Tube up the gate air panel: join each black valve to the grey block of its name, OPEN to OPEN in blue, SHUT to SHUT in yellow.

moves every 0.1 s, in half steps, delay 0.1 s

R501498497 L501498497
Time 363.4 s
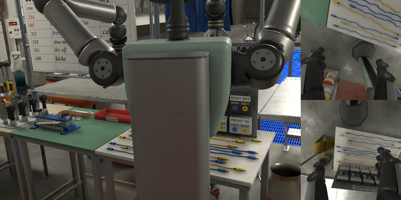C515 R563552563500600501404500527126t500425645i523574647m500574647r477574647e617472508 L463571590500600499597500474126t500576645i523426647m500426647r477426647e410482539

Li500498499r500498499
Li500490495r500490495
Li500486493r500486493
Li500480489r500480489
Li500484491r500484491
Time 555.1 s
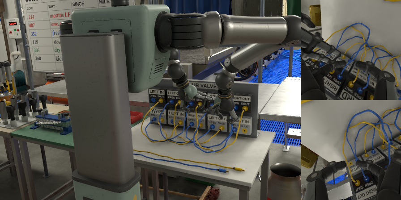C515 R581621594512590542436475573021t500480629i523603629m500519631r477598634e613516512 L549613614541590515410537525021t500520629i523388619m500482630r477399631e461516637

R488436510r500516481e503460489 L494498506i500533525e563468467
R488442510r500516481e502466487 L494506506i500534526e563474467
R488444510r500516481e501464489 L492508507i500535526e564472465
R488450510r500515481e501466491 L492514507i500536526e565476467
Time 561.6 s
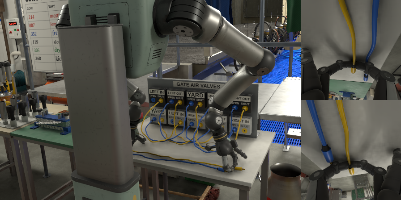C515 R581665553536592486554492584002t500487627i523600631m500506629r477596634e595546528 L460665622477592530433507426003t500518628i523401633m500497629r477402633e429549631

Rt500520487i500494505m500470473r500493505 L504508501t500475484i500506504m500530470r500506505
R499506498t500521486i500494505m500469471r500493505 Li500506505r500507505
Rt500521486m500469471r500496503 Lm500530470r500507505
Rr500496503 Li500506505m500531470
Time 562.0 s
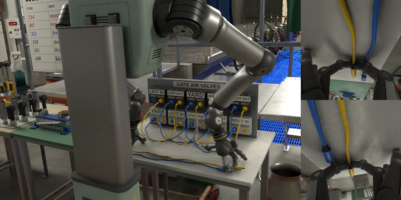C515 R581665553536592486554491584000t500488626i523600632m500506629r477589640e595546528 L460665622477592531433508426000t500515627i523403634m500497629r477409639e429549631

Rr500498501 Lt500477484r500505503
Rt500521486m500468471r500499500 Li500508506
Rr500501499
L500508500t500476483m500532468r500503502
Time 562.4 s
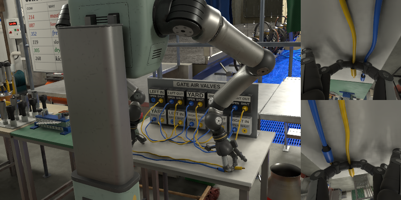C515 R581665553536592486554491584000t500488627i523600632m500506629r477584643e595546528 L460665622478592531433509426000t500514628i523405635m500498630r477414641e429549631

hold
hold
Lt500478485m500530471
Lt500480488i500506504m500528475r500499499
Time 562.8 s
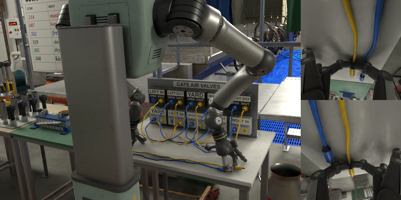C515 R581665553536592486554491584000t500489627i523600632m500506629r477584643e595546528 L460665622478592531433509426000t500514628i523405636m500497630r477416643e429549631

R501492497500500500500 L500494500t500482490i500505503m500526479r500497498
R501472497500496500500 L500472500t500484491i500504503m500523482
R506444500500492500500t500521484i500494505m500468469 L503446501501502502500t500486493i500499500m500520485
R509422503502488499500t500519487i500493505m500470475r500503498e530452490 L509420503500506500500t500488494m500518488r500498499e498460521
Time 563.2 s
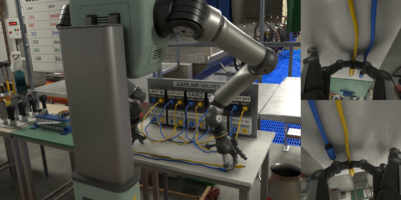C515 R582659553536593488552491585000t500489627i523594636m500506630r477584643e598543526 L461659623478592531433509426000t500514629i523411640m500497631r477414641e427546632

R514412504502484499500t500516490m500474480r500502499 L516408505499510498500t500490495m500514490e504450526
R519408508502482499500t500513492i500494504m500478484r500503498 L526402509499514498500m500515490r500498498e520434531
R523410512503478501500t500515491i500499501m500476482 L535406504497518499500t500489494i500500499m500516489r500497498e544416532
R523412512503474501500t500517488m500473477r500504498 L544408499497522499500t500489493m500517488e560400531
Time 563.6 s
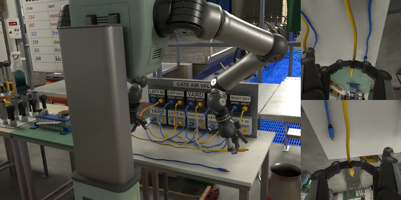C515 R586640556537593495539489591000t500488628i523586642m500506631r477584643e606530521 L467638624483593533426510434000t500514630i523408638m500497632r477412640e431532639

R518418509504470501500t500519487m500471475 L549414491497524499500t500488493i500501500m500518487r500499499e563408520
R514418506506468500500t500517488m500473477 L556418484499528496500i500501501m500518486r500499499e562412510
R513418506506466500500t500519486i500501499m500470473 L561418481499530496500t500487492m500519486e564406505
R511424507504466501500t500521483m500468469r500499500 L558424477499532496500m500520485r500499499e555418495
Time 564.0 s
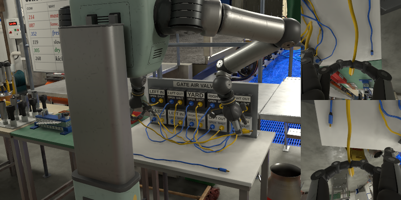C515 R590622558536593507516486598000t500489628i523587641m500506631r477588641e612518510 L479620622492594534414511450000t500514630i523409638m500497632r477410639e445511642

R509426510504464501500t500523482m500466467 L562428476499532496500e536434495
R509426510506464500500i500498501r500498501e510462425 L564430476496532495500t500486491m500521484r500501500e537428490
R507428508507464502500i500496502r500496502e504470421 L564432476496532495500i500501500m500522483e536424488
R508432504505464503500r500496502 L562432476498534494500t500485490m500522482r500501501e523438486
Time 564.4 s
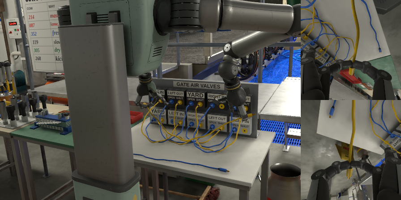C515 R592606560531593520490482598000t500489628i523586641m500505630r477585642e614509494 L493605617503594533405513472000t500514630i523410639m500497632r477411639e454495640

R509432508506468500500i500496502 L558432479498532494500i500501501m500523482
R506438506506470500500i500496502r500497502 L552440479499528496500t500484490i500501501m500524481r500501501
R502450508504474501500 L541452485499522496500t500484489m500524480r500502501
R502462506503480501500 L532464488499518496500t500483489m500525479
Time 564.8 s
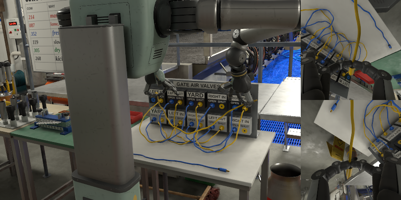C515 R594593561524592530468478592000t500490628i523582644m500505630r477582644e612504480 L506592612513594531401516493000t500513630i523411640m500497632r477412640e456486638

R501478504502488499500i500497501r500500499 L517480495499510498500t500483488i500502501m500526478
L506492498499504498500r500501501
R497496499500500500500 Lt500482488i500502501m500527477r500501501
Ri500498501r500497501 Lt500482487m500527476r500502501
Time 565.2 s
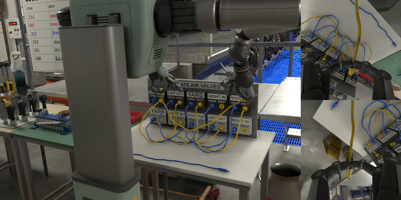C515 R594590562523592532463478590000t500490628i523579645m500505630r477581643e611504477 L509589612515594529401517498000t500513630i523413641m500497632r477413640e456484637

R496498499 Lt500481487i500502501m500528475
Lt500481486m500529474r500502501
hold
L496500499t500480485i500502501m500530472r500501501
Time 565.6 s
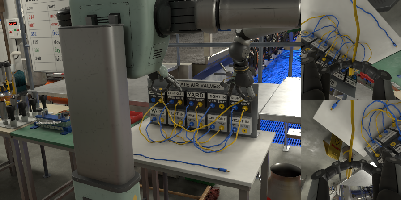C515 R594590562523592532463478590000t500490628i523577645m500505630r477578645e611503477 L508589612515594529401517498000t500513630i523415642m500497632r477415642e456484637

L494500500r500501501
Lm500531471r500502501
Lt500479484i500502501m500531470
Lm500531469r500502501
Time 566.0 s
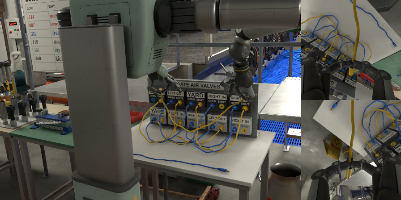C515 R594590562523592532463478590000t500490628i523577646m500505630r477578645e611504477 L508589612515594529401517498000t500513630i523417643m500497632r477417643e455484638

Lt500478483m500532468
R497500499 L497500499i500502501r500501501
R497510499e501510502 L497510499t500477482m500533467r500502501e502508499
R497526499e501526502 L497526499m500533466e502524499
R497540499e501538502 L497540499t500477481i500502501m500534465e502540499
R497548499e501544504 L497550499t500476481m500534464r500501500e503550501
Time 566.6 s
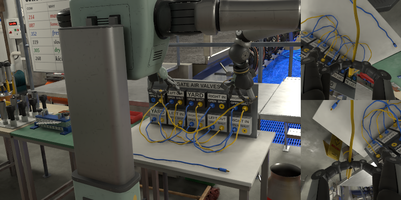C515 R594595562523592532463478590000t500490628i523577646m500505630r477578645e611508477 L508594612515594529401517498000t500513630i523419643m500496632r477419644e456489637

R497544499e501542502 L497546499t500476480i500502501r500501500e501546502
R496536499e501538502 L497538499m500535463e498540501
R496534499e501538502 L496534499i500502501m500535462r500501501e498540501
R497532499e501536502 L496532499t500475479r500501501e498538501
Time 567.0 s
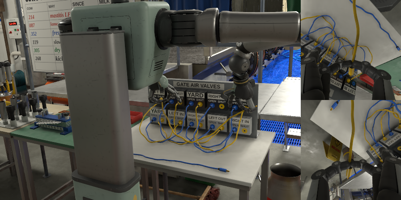C515 R594605562523592532463478590000t500490628i523577646m500505630r477578645e611517477 L508604612515594529401517498000t500512630i523420644m500496632r477421644e456499638

R497532499e501534502 L497532499e498534501
R498532501e501536502 L497534499r500502500e500536500
R498524501e501532502 L497524499r500501500e497528499
Re501520502 L497510499i500501500e496514499
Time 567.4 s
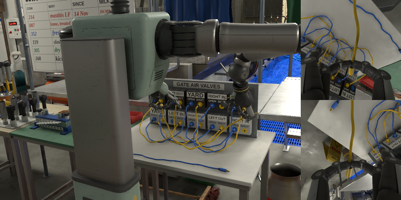C515 R594612562523592532463478590000t500490628i523577646m500505630r477578645e611525477 L508611612515594529401517498000t500512630i523421645m500496633r477422645e456506637

hold
hold
hold
hold
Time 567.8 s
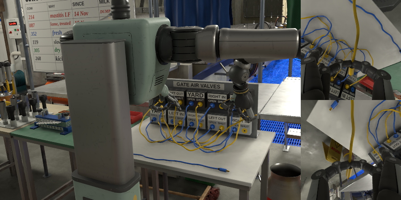C515 R594612562523592532463478590000t500490628i523577646m500505630r477578645e611526477 L508611612515594529401517498000t500512630i523423645m500496633r477422645e456506637

hold
R494506508500494500500 L516498497500506500500
R493514519503486501500 L538498494499512498500
R494520527504478501500 L562498491499518496500
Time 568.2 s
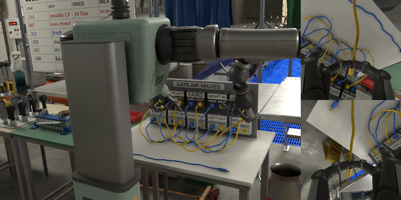C515 R594614563521592533461478589000t500490628i523577646m500505630r477578645e611526477 L511611611516594529401517501000t500512630i523423645m500496633r477422645e457506637

R494526535506472500500 L580500487499524496500
R492530542506468500500 L590498486499526496500
R491532545505466503500 L596498486498528494500e542508480
R492534549505466503500 L596500490498530494500e541506478
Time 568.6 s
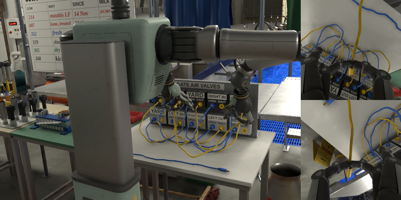C515 R593620572513591539443474578000t500490628i523577646m500505630r477578645e612528480 L529612609523594524403519518000t500512630i523423645m500496633r477422645e465508634

R493538551507468502500 L595502495498528494500
R498544553506470500500 L594506504498526494500
R504550560506472500500 L593512514501524496500
R511558566504476501500 L588520526501520496500
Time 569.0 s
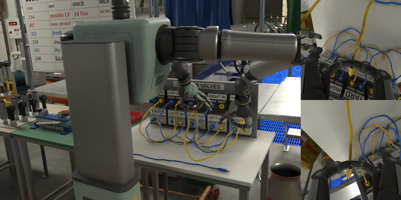C515 R593630584502590544426471561000t500490628i523577646m500505630r477578645e613533489 L551613608529594517410522537000t500512630i523423645m500496633r477422645e474512629

R518564570504480501500e502526577 L584524538499516496500e537526478
R522566570503486501500 L571530551499512496500
R527564565502492499500 L557532555501508497500
R525560559502496499500 L545532555501506497500
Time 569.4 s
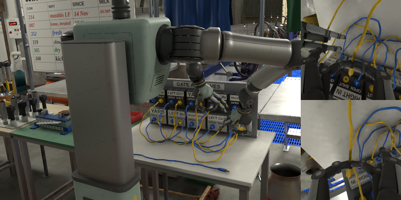C515 R597644599495589546419469550000t500490628i523577646m500505630r477578645e612539505 L569619617532594513415523546000t500512630i523423645m500496633r477422645e481519624

R523554553502498499500 L538528553
R517540541502498499500 L528522541
R512528530 L520516529
R507514515 L509508514
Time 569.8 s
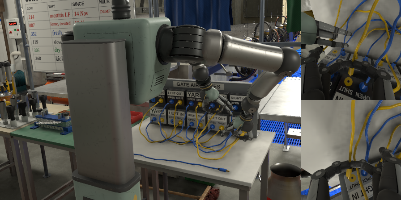C515 R603655610494588547418469548000t500490628i523577646m500505630r477578645e609546516 L577625628533593512416524548000t500512630i523423645m500496633r477422645e485525621

hold
hold
L496496499
hold
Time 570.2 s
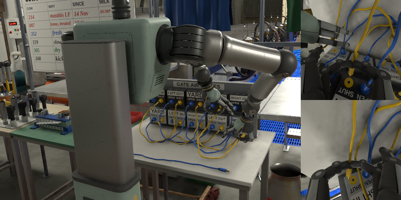C515 R603657611494588547418469548000t500490628i523577646m500505630r477578645e609546517 L578626629534593512416524548000t500512630i523423645m500496633r477422645e485526621

L498498501500502500500
R501498508498496501500 L499496504
R505498522496488501500 L504494511
R508500533496482501500 L508492518
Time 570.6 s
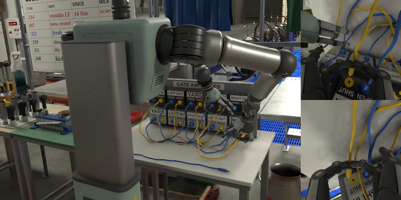C515 R604657612492588546417469546000t500490628i523577646m500505630r477578645e608546520 L579626630534593512416524549000t500512630i523423645m500496633r477422645e486526620

R510500537496480501500 L510492520
R508498531496484501500 L508494518
R507498521 L507496515
R507496515 L504496513
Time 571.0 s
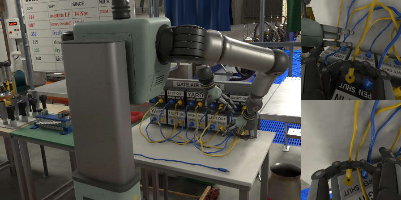C515 R606657619486590542412469536000t500490628i523577646m500505630r477578645e605547528 L581625634534593512416524549000t500512630i523423645m500496633r477422645e488527618

R506494513 L504496513
R504494511 L504498511
L501496510502500499500
Lt500477481m500534465
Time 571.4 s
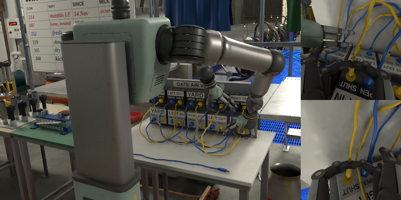C515 R607657621486589543412469536000t500490628i523577646m500505630r477578645e604547530 L582625635533594511416524549000t500512630i523423645m500496633r477422645e489527617

Li500499500m500535464
Lt500476480m500535463
R501494502502500499500e499494504 L499494511m500535462
R504490501509500495500 L500492513t500475479m500536461
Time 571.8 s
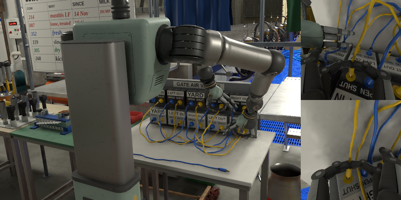C515 R607657622486589543412469536000t500490628i523577646m500505630r477578645e605547530 L582625635533593512416524549000t500512630i523421645m500496633r477422645e489527617

R508486499513500494500 L500490513i500501500
R508484499514500491500 L500488513
R511482503512502492500t500522483m500467469 L500488515t500476480m500535463
R511482507t500520484i500501499m500468471r500501500 L502488518t500478482i500499500m500533467
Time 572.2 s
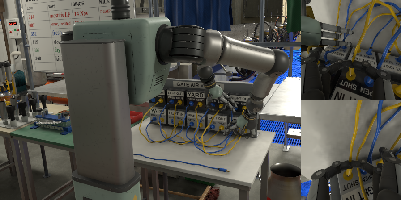C515 R608656621491586551410471532000t500490629i523577646m500506631r477578645e607547524 L582623636533593512416524549000t500512630i523422645m500496633r477422645e489527617

R510482512t500521484i500502499m500468470 L501490516t500478483i500498499m500533468r500499500
R509484514t500521483m500467469r500502499 L504492518t500478482m500533467r500498499
Ri500502499m500467468 Lt500477482m500533466
R507488515t500522482m500466467 Lt500477481m500534465
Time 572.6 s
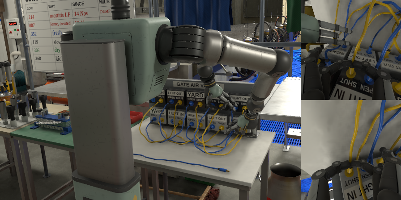C515 R609655621492585552410472532000t500489629i523579645m500506632r477579644e607547524 L583623636533594511416524549000t500512630i523421644m500496633r477421644e490527616

hold
Rt500523481m500466466r500499500 L501494516t500476480m500535463r500501500
Ri500499500m500465465
R505488509t500524480m500465464r500499501
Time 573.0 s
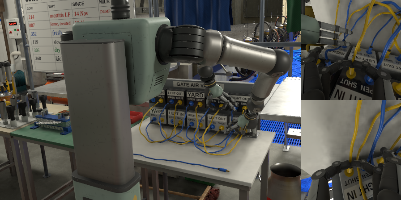C515 R610655621492585552410472532000t500489629i523580644m500506632r477579644e607547524 L583623636533594511416524549000t500512630i523421644m500496633r477421644e489527616

Ri500499501r500499501 Lt500475479i500501501m500536461r500501501
hold
Ri500499501
R506488511 L502492518
R510484518 L503490524
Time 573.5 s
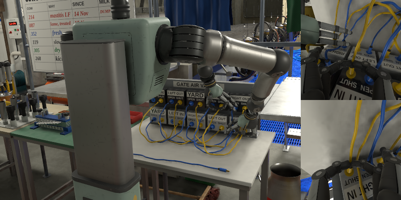C515 R610655621492585552410472532000t500490629i523578645m500506632r477578645e607547524 L583623636533594511416524549000t500512630i523421645m500496633r477422645e489527616

R514480523 L503488530
R518480530 L505490536
R522480535 L508492539
R522480537 L507494536
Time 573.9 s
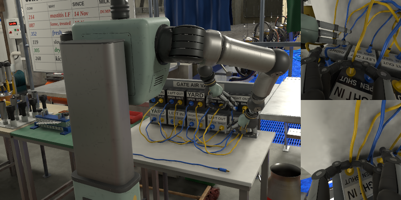C515 R610654622492585551410472532000t500490629i523578645m500506632r477578645e606547526 L583623638533594511416524550000t500512630i523422645m500496633r477422645e491528615

R519480534 L508492537
hold
hold
L506490540
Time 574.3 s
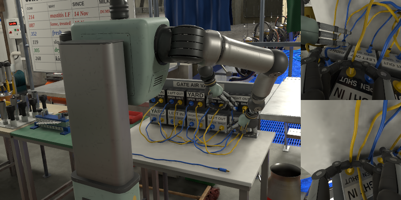C515 R611654622492585552410472532000t500490629i523578645m500506632r477578645e606547526 L583623638533594510417524550000t500512630i523422645m500496633r477422645e491529614

L508490544
R519478534 L510492545
hold
L510492545
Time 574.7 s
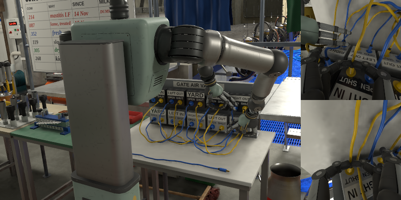C515 R611654622492585552410472532000t500490629i523578645m500506632r477578645e606547527 L583623638533594510417524550000t500512630i523422645m500496633r477422645e491529614

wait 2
R511486522 L503494528e499486504
R503490510 L498494513
R497494499 L492496502
R494498494 L489498493
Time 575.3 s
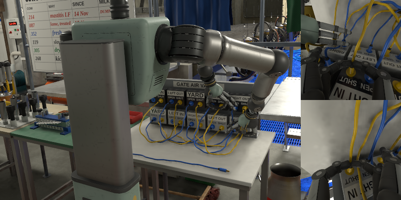C515 R611654622492585553410472532000t500490629i523578645m500506632r477578645e607547524 L583623638533594512416524549000t500512630i523422645m500496633r477422645e490526616

R494496494 L489496493i500501500
hold
L492496494
R494494494
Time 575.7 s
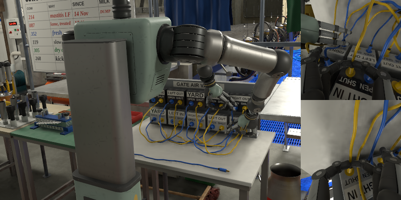C515 R610655622492584553410472532000t500490629i523578645m500506632r477578645e607547523 L583623638534593512416524549000t500512630i523423645m500496633r477422645e489525618

hold
Rt500523480m500465464 Lm500536462
Rt500517486i500506497m500473475r500506497 Lt500482485i500493497m500527473r500494497
R495494491t500502496i500514492m500494491r500515491 L491494490t500496494i500483491m500506490r500484491
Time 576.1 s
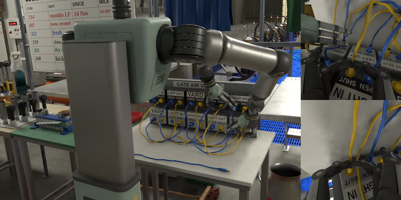C515 R610655622492584553410472532000t500490630i523578645m500506632r477578645e607547523 L583623638534593512416524549000t500512630i523423645m500496633r477422645e488525617

R494494489t500492499i500523485m500511498r500519489 Lt500507499i500481489m500488497r500484490
R494494487t500490499m500513498r500516489 L490492488t500509500i500484489m500485498r500487491
R493492485t500490500i500512491m500515500r500512491 L489490485t500510501i500489491m500485499r500488491
R496488489501500502500t500494500i500505495m500508501 L489488493t500506500i500493494m500492500
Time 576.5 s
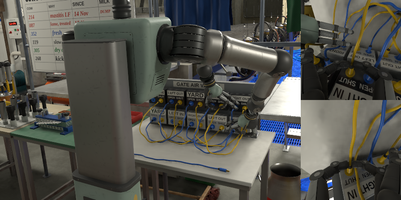C515 R610654620492585553410472533014t500483629i523599632m500515630r477597634e608546521 L582622636534593512416524549013t500517629i523403634m500486630r477406635e488524618

R496488489t500498500m500502500r500507494 L489490493t500502499m500498500
R493486483m500499500r500504496 L486488490r500497498
R485474467499504498500r500503497 L476488476498496501500i500499499
R473460450497508499500i500500501r500501499e517472455 L462492460500490500500t500500501
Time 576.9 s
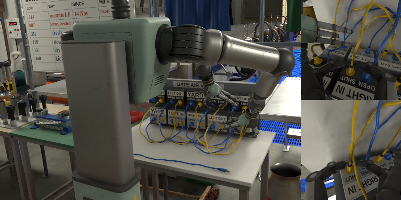C515 R609652617492584553410471533022t500479628i523602629m500519630r477602630e610544516 L580620634533593512416524549022t500520628i523398630m500481630r477397629e485521621

R463452438498514501500e517468442 L453504444501486502500
R457450436498518501500i500500501 L449518439501482502500
R454452435496522499500 L447530439499478503500
R455456439494522500500 L450536441499476504500e506520498
